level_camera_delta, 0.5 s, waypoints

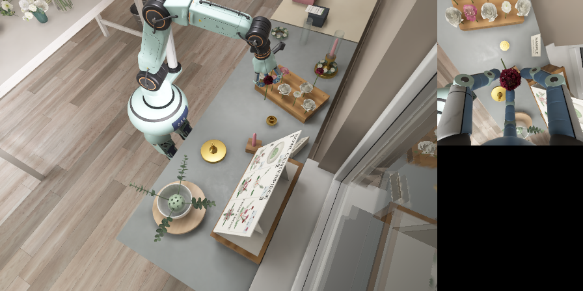R 147 835 785, 21 97 8, 11 6 -99, 40, tips 0 -28 146, 26 14 146, -23 13 146. Base. Camera 1236, -6 87 50, 100 7 0

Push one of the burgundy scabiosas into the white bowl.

R371517347508524504485t500508497i489492495m508495497
